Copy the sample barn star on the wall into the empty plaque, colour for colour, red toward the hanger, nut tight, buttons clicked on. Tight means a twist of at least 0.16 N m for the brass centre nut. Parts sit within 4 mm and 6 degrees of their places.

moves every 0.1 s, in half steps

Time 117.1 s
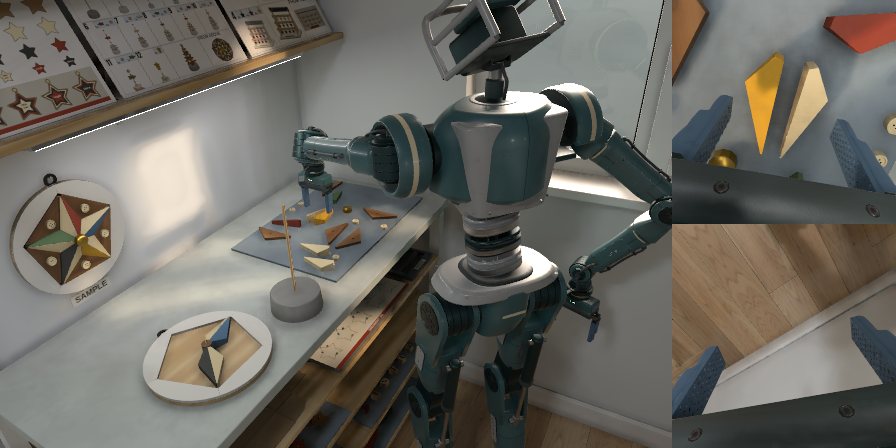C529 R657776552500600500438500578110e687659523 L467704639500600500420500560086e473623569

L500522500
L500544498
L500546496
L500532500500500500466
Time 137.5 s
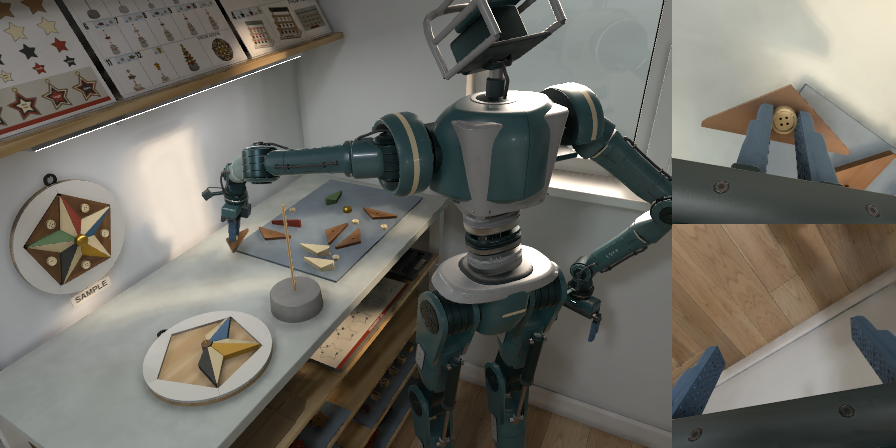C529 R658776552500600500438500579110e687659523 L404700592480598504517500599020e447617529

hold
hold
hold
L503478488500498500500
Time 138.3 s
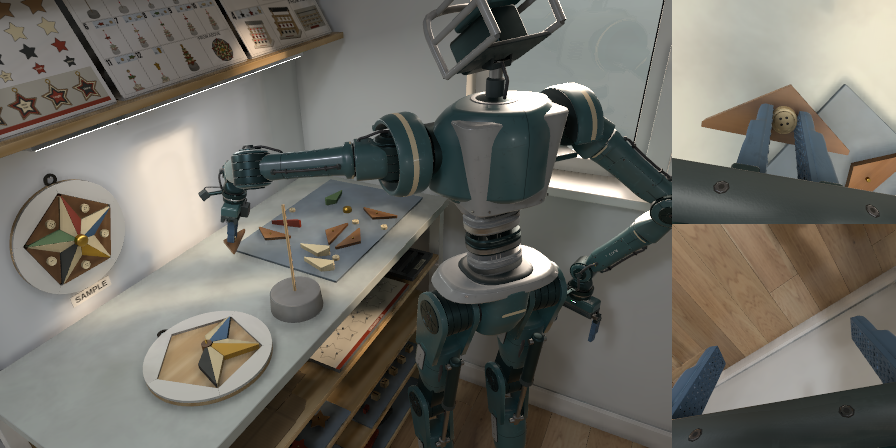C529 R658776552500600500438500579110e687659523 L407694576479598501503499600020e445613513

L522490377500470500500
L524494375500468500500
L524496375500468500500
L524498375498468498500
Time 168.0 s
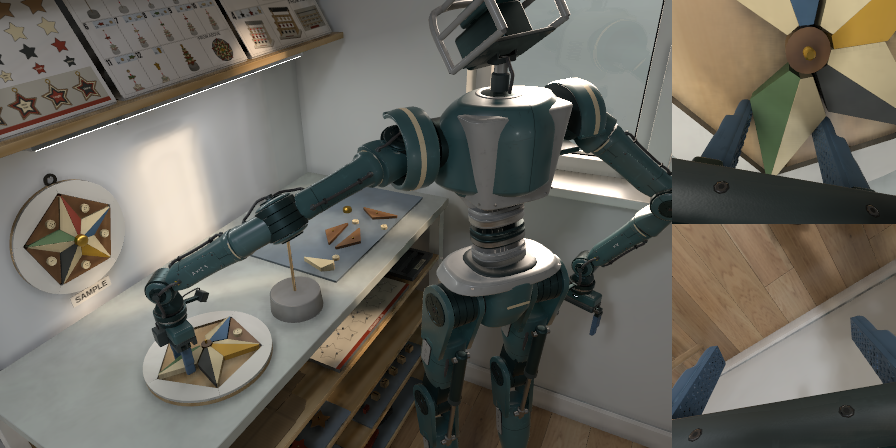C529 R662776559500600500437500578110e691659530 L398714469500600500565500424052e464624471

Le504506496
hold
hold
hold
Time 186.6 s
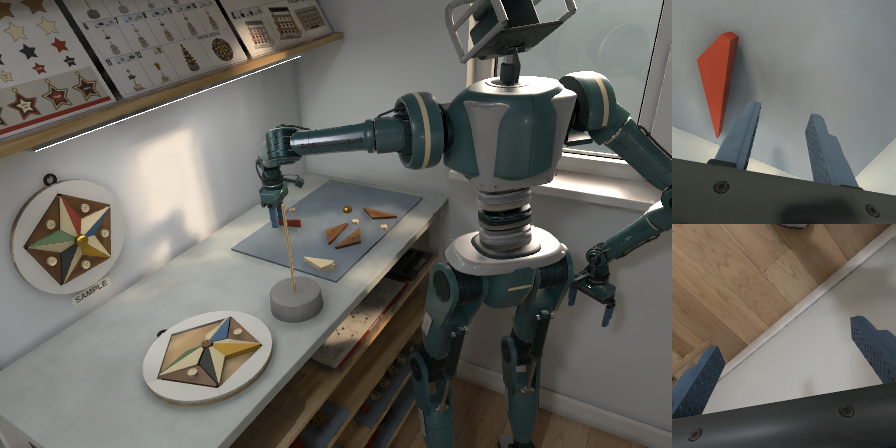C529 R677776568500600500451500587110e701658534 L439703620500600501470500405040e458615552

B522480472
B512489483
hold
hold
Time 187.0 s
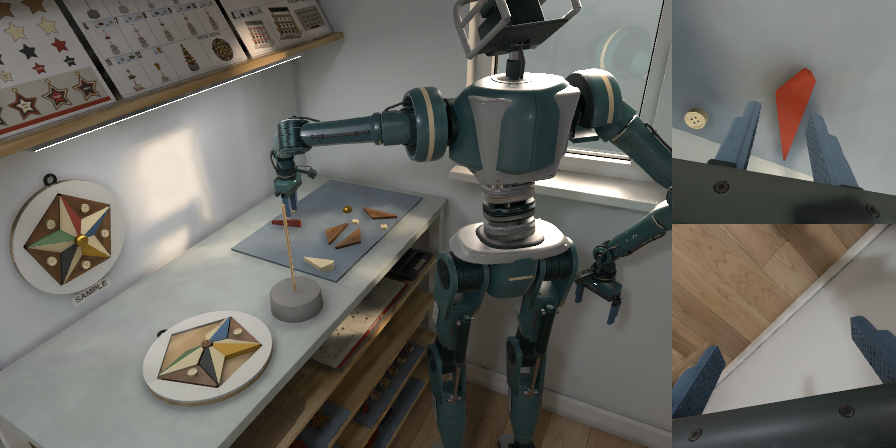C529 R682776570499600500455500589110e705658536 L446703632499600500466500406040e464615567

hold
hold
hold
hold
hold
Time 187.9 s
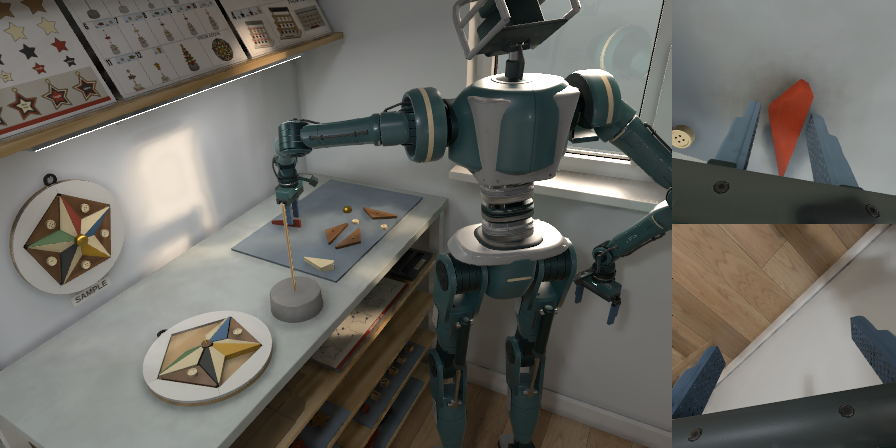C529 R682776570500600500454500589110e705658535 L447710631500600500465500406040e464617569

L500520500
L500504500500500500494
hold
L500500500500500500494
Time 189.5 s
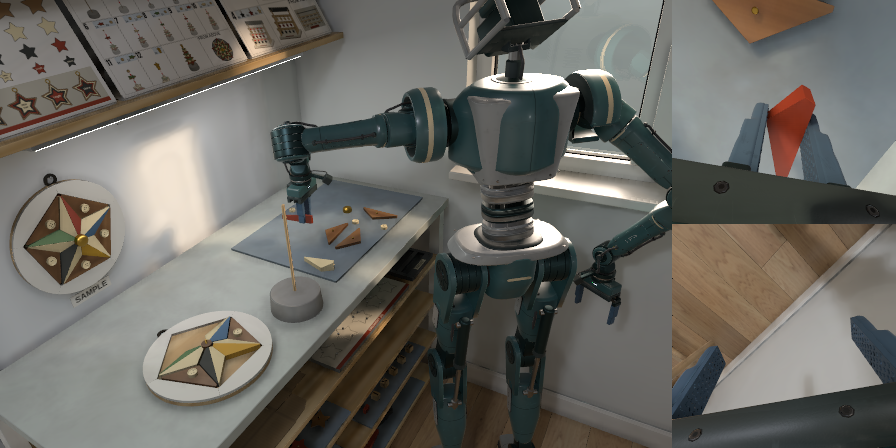C529 R682776570500600500454500589110e705658535 L461698605499600501458501409028e464609538

L559508395498508498500e527488409
L559516397498508500500e530484417
L559520399500508500500e534476428
L555520405500508498500e533474436
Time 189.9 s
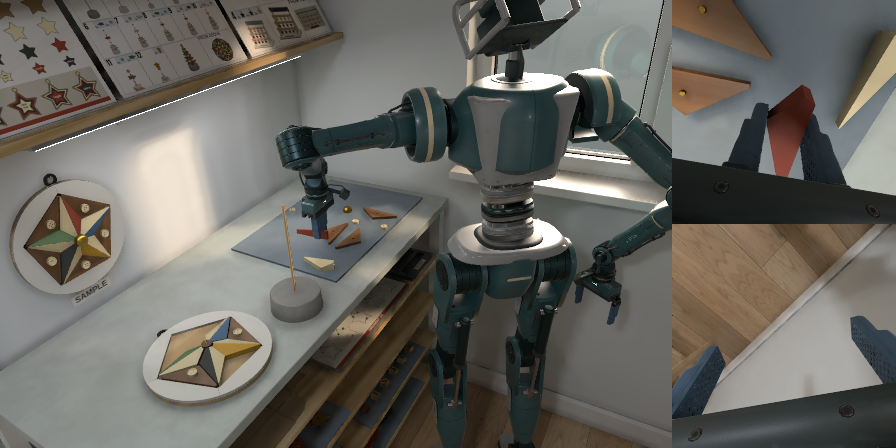C529 R682776570500600500454500589110e705658535 L474701583499600500453500412028e471606520

L542516426500506498500e528480453
L529510451
L513506477498502500500
hold
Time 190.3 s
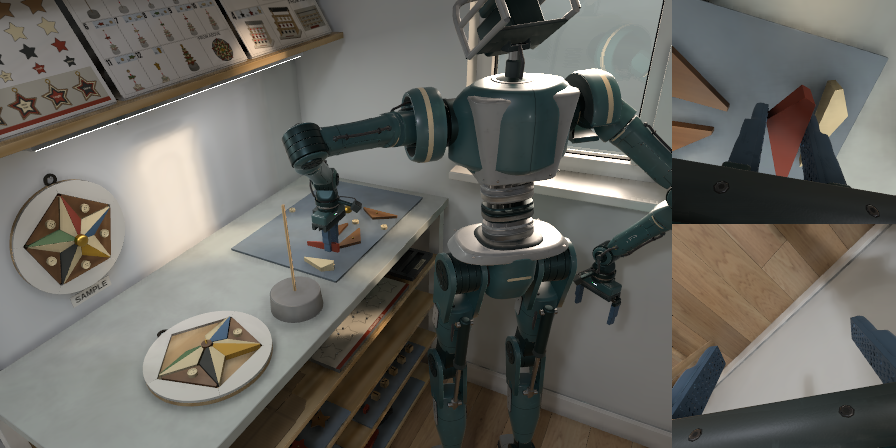C529 R682776570500600500454500589110e705658535 L481703572500600500450500413028e475602513

L500500500
hold
hold
hold
L498500498
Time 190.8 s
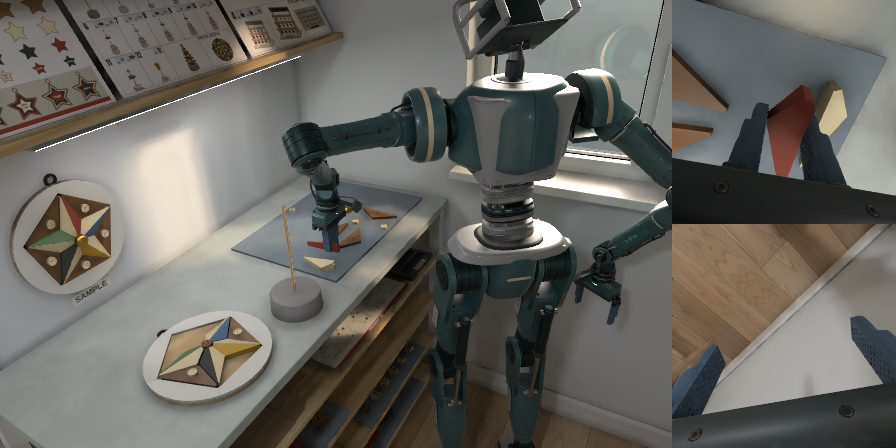C529 R682776570500600500454500589110e705658535 L481703572500600500450500413028e475602513

L496500498
L498500498
hold
hold
L498526496500502500500
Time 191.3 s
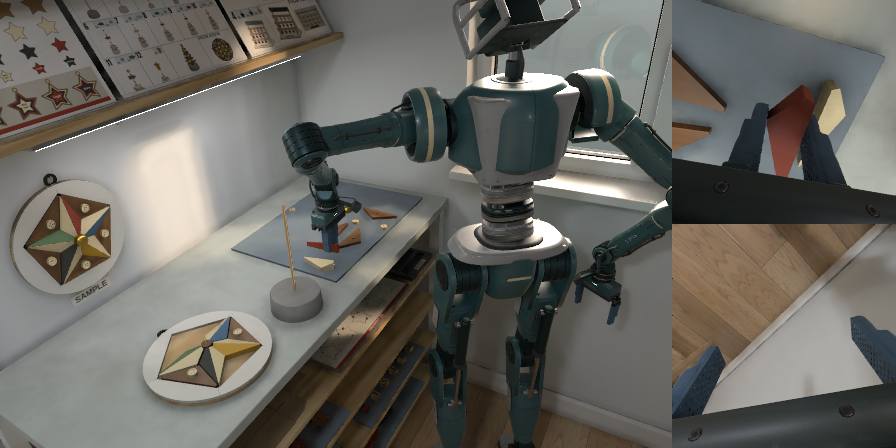C529 R682776570500600500454500589110e705658535 L481703571500600500450500413028e476602513

L496552492
L496550494
L498532498500502500500e491516514
L502516500e496510504
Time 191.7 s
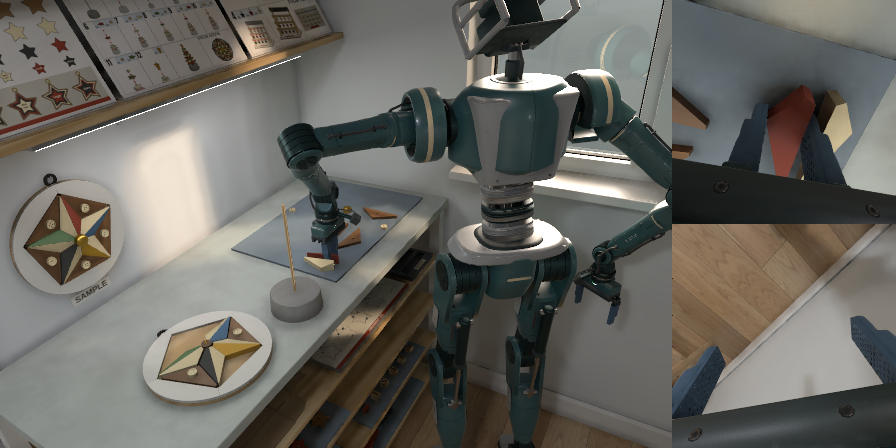C529 R682776570500600500454500589110e705658535 L480713570500600500449500414028e472605518

L502504500500500500510e498502502
L500500500500500500505
hold
hold
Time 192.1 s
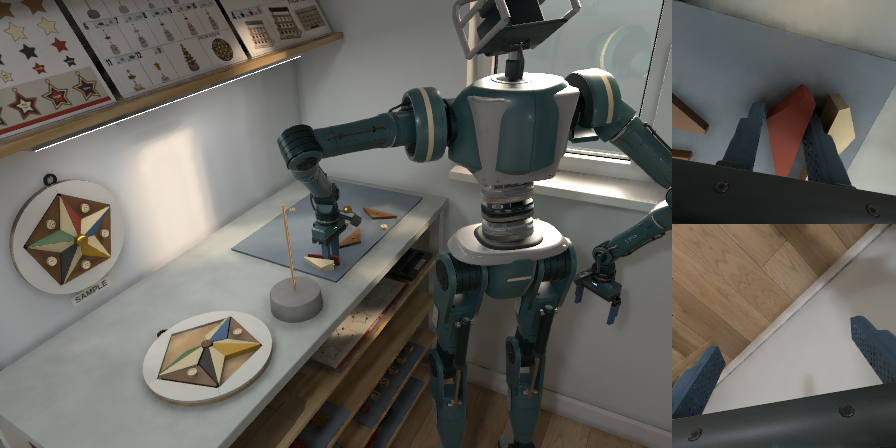C529 R682776570500600500454500589110e705658535 L480713570500600500449500414033e472605518

L500496500
L500476500
L500456500
L498450498
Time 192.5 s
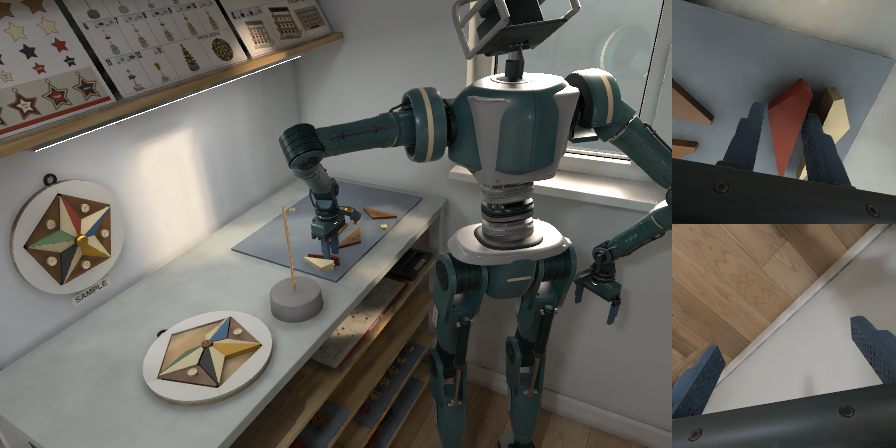C529 R682776570500600500454500589110e705658535 L480708570500600500449500414033e474603515

L496460498500500500540
L494478498500500500540
L492494496500498500540
L490502495500498500540
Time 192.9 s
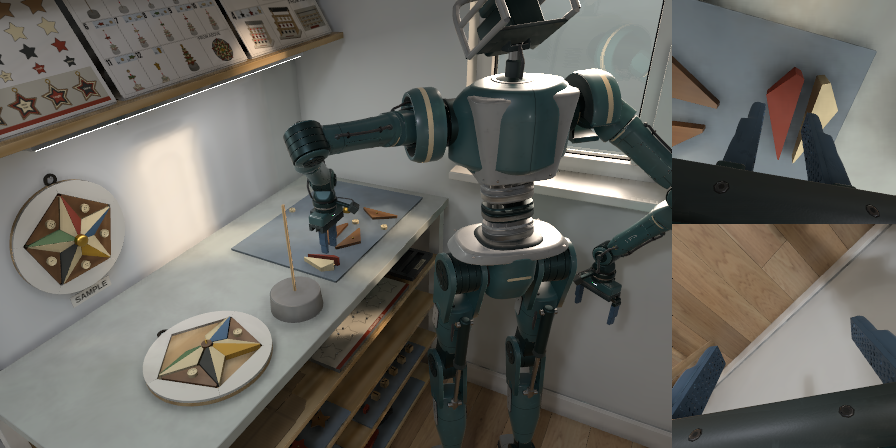C529 R682776570500600500454500589110e705658535 L479703569500600500449500414033e477601511

L488504493500500500540
L481508489500500500540
L475510487500498500539e504504492
L482508491
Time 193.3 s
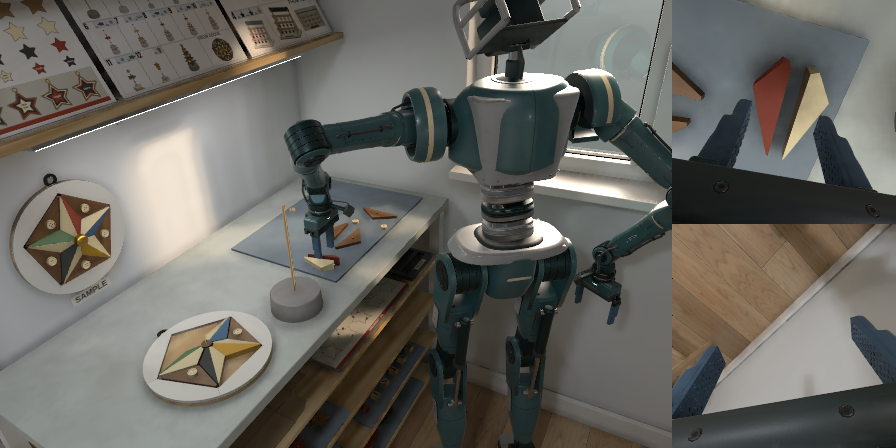C529 R682776570500600500454500589110e705658535 L476704568500600500449500414055e477601511

hold
hold
hold
hold
hold
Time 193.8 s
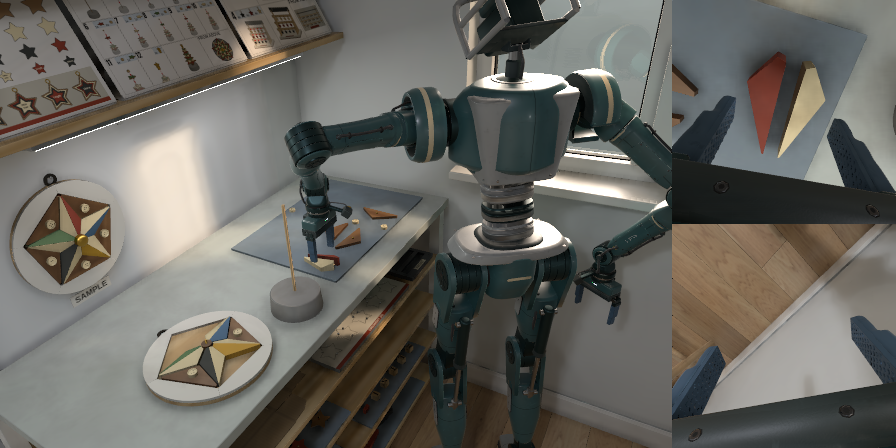C529 R682776570500600500454500589110e705658535 L474705567500600500450500413081e477601510

L502522500500502500500
L502544500
L500546500
L500532500500500500471
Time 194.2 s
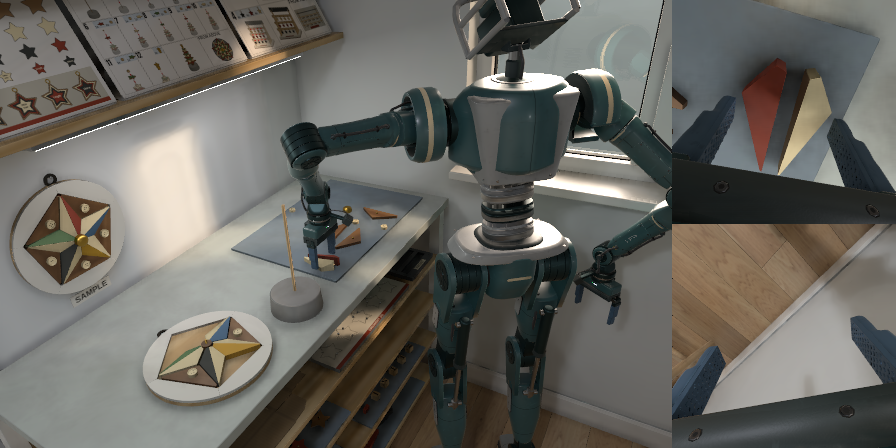C529 R682776570500600500454500589110e705658535 L474712567500600500449500414081e474603515

L500516500
hold
hold
hold
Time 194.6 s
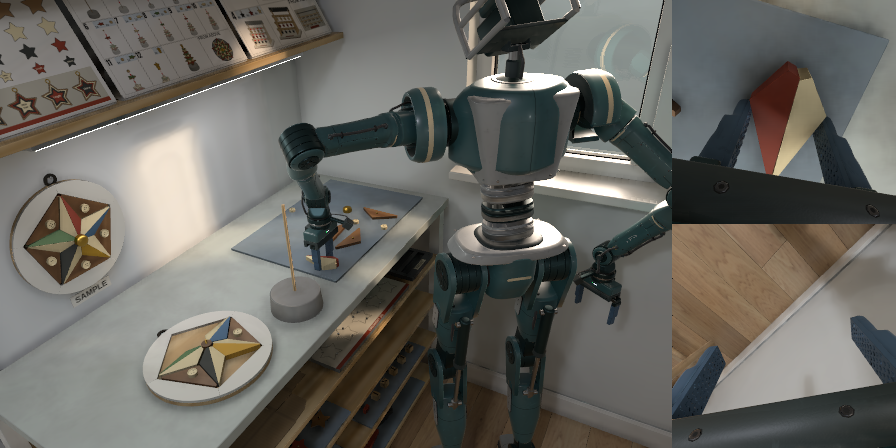C529 R682776570500600500454500589110e705658535 L474714567500600500449500414054e473604516

hold
L500500500500500500493
hold
L500494500
L500472500
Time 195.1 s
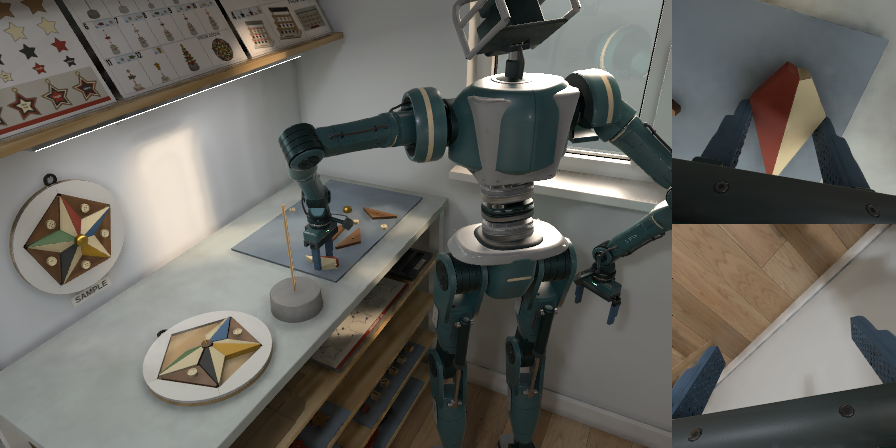C529 R682776570500600500454500589110e705658535 L474713567500600500449500414052e473604516

L496450500500500500504e524484463
L480444495500502500500
L455448488500504500500
L409452477498508500500e519482475
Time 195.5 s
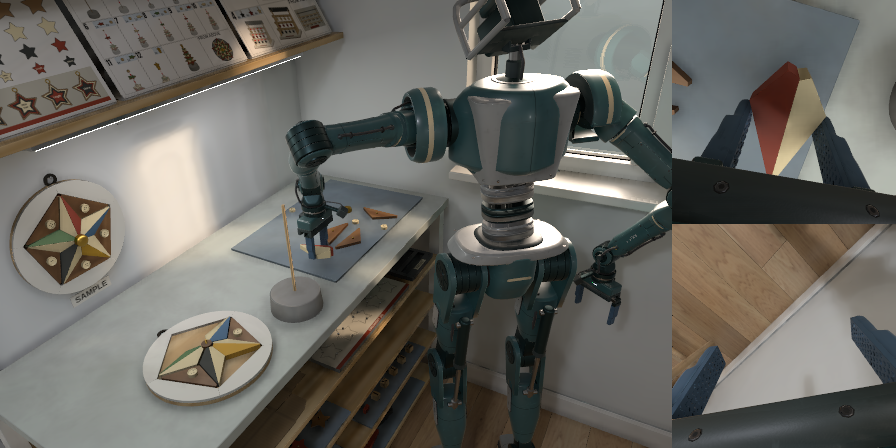C529 R682776570500600500454500589110e705658535 L470702566500600500448500415052e479599509

L366454467498512500500e513494485
L344460462500516500500e500506498
L336466460500518500500e485518515
L340476460500516502500e472526531
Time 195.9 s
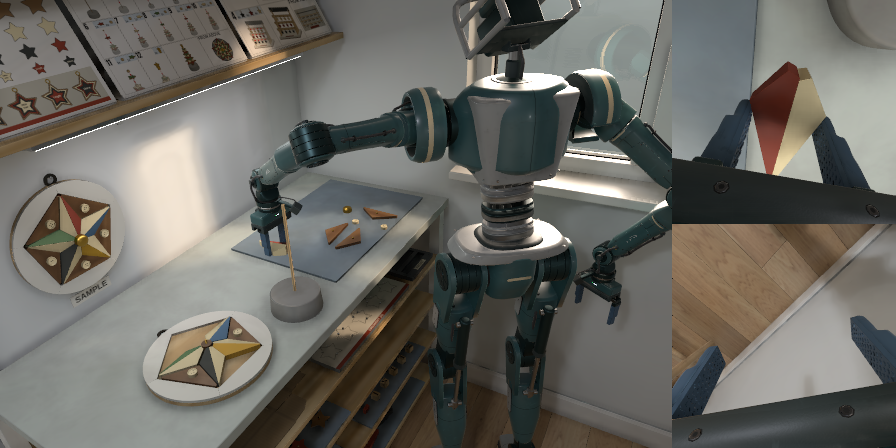C529 R682776570500600500454500589110e705658535 L438693558501600500439501421052e479600508

L348484462498514502500e464532546
L373492469498514502500
L407496477498510502500
L447500485498506502500
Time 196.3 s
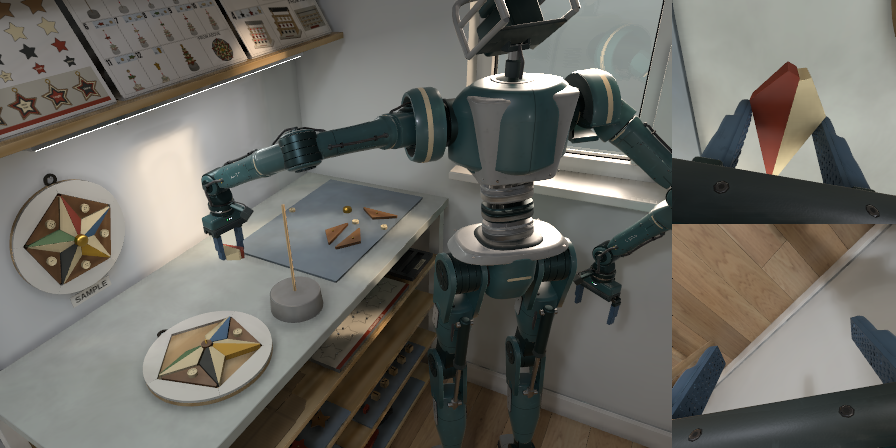C529 R682776570500600500454500589110e705658535 L411691551501600501432501426052e472607519

L478500495
hold
hold
hold
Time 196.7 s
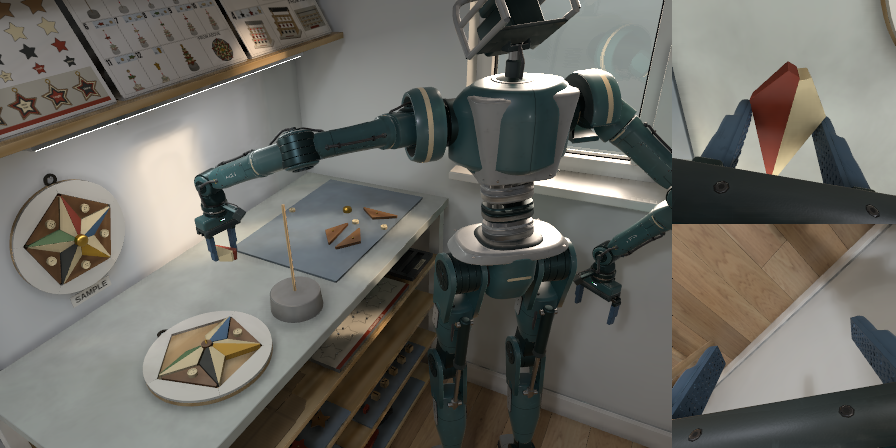C529 R682776570500600500454500589110e705658535 L408691550500600500431500427052e471607521

hold
hold
L502502498
hold
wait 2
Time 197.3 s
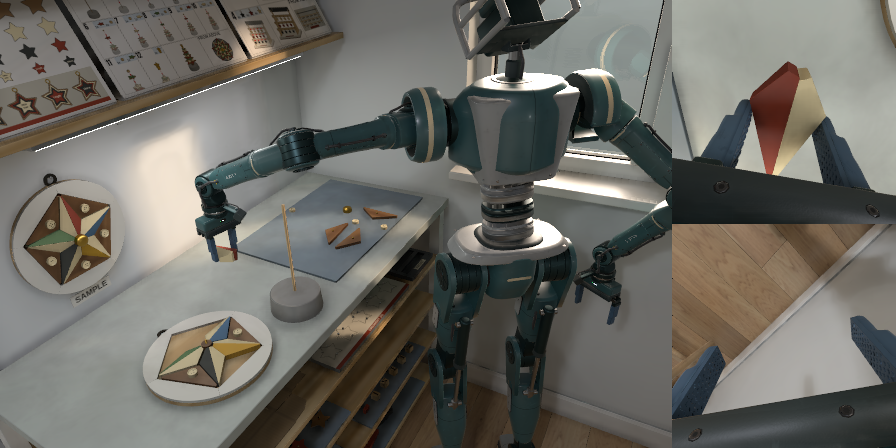C529 R682776570500600500454500589110e705658535 L409691550501600500431500427052e471607520

B499501501
B498501502
B497502503
B496503504
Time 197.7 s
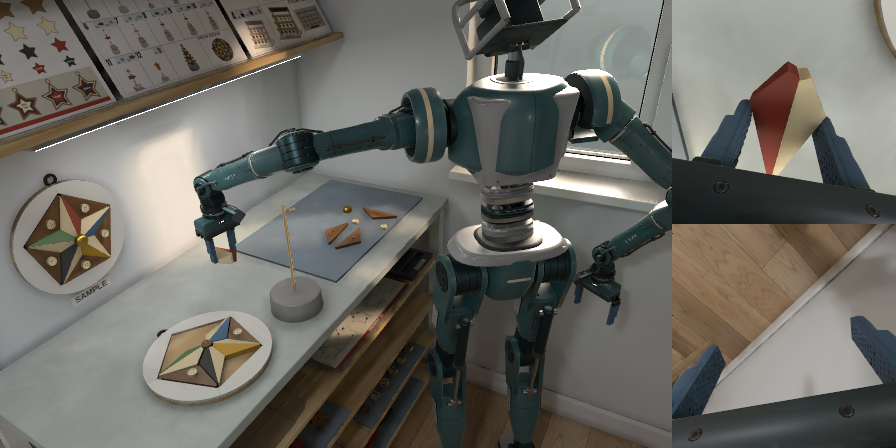C529 R681776569500600500454500589110e704658535 L408691548500600500432500427052e470607519

B495505506
B494506508
B494506508
B493506509
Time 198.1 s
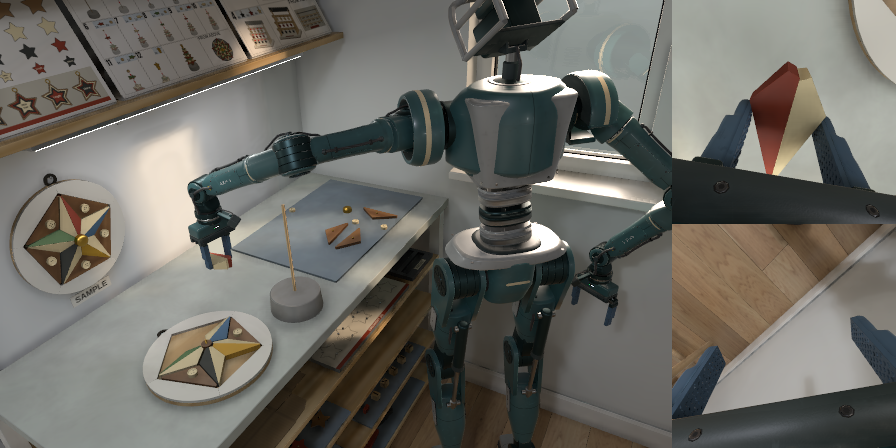C529 R679776568500600500452500588110e703658535 L406691542501600500433500425052e469607514

B492506509
B492506509
B493506509
B493507509
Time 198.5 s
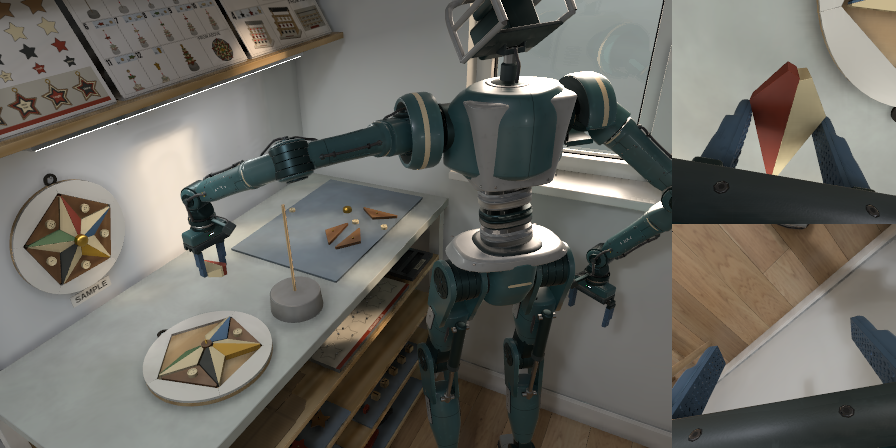C529 R676776567500600500450500586110e701658534 L404691533500600500435500424052e468607506

B493506509
B494505508
B495504506
B496504504
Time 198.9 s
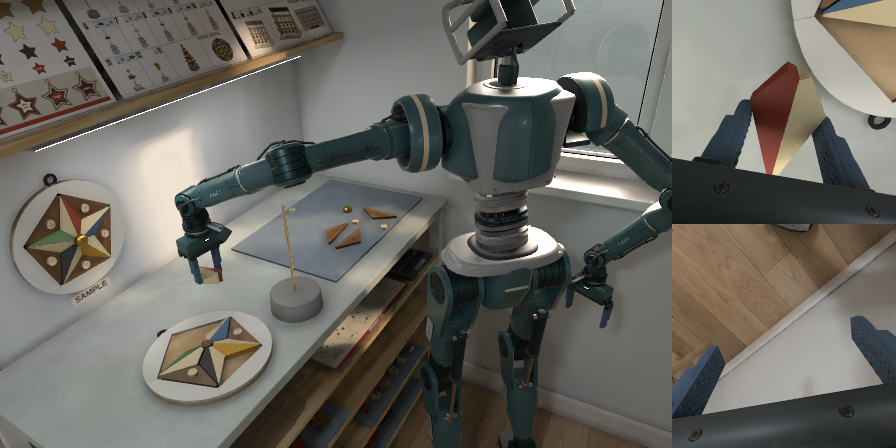C529 R673776566500600500448500585110e699658533 L403691525500600500437500422052e467607500

B497503503
hold
B499500501
B499501502
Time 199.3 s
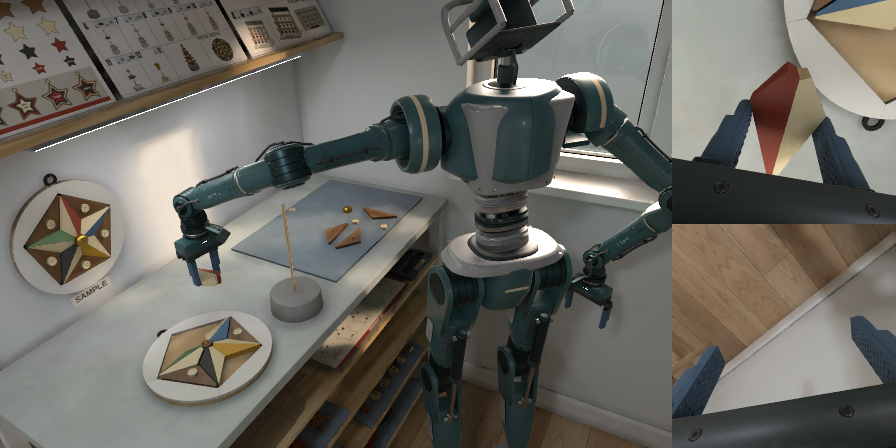C529 R673776565500600500447500585110e699658533 L402691523500600500438500422052e467607499

B498502503
B497503504
B495504506
B494505507
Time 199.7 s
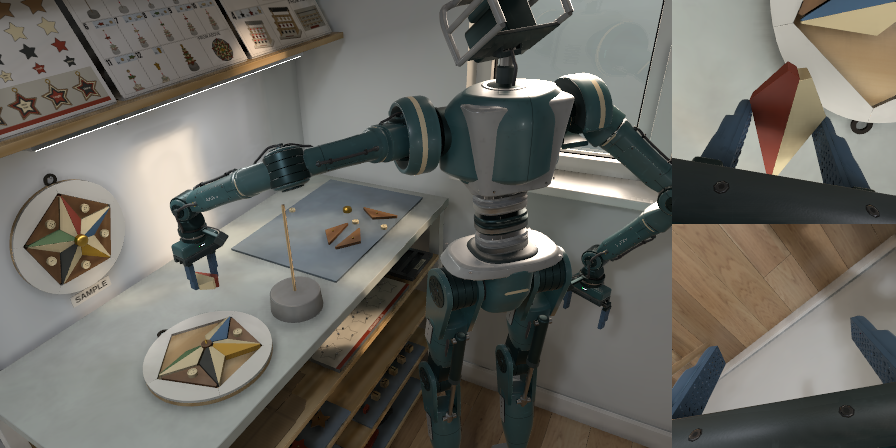C529 R671776565500600500446500584110e698658533 L402691518500600500439500421052e466607495

B493506508
B493506509
B493506509
B492506509
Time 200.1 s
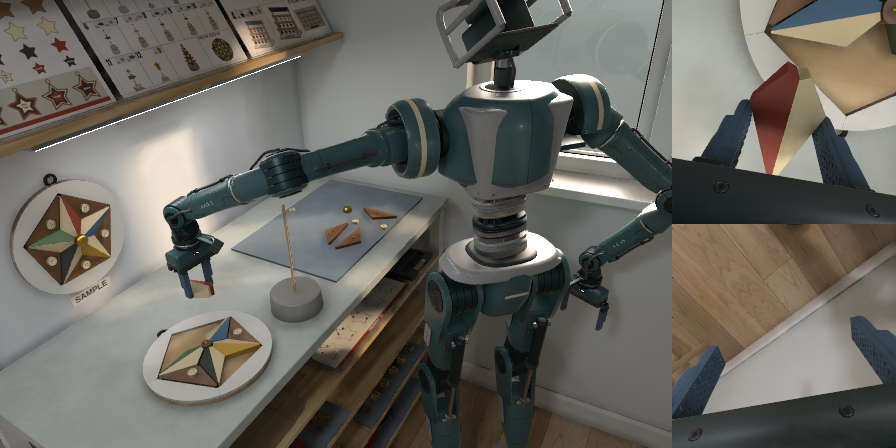C529 R669776563500600500444500583110e696658532 L400691510501600500441500419052e466607489

B492507509
B493507509
B493506509
B494505508
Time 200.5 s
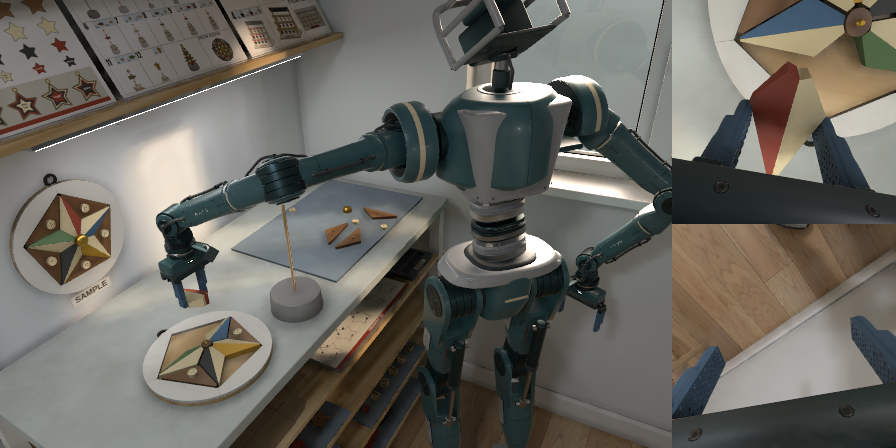C529 R666776562500600500441500581110e694658531 L399691501501600500443500418052e465607481

B495504507
B496504505
B497503503
B498502502
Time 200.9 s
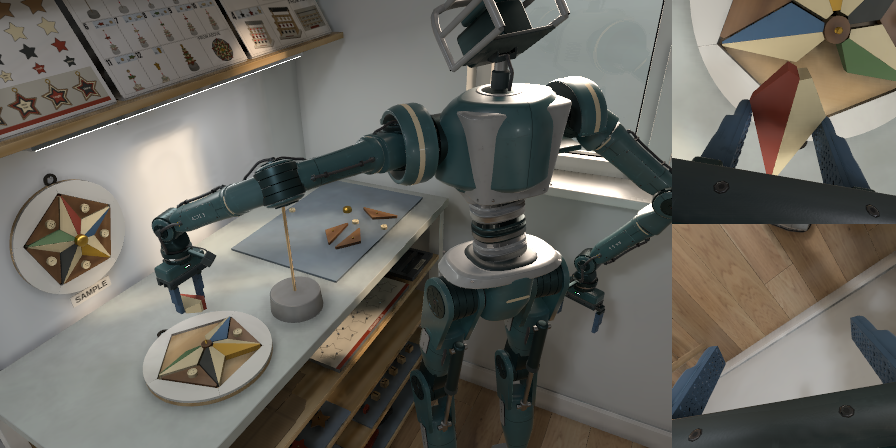C529 R664776561500600500440500580110e693658531 L398691496501600500444500417052e465607477

hold
B498501502
B497503504
B495505507
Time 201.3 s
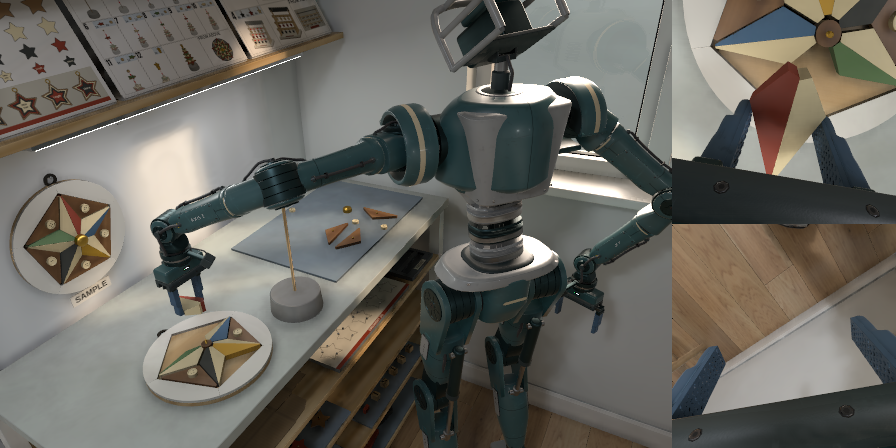C529 R664776560500600500440500580110e692658530 L398691493500600500445500416052e464607475

B493505508
B493505508
B494505507
B496504505
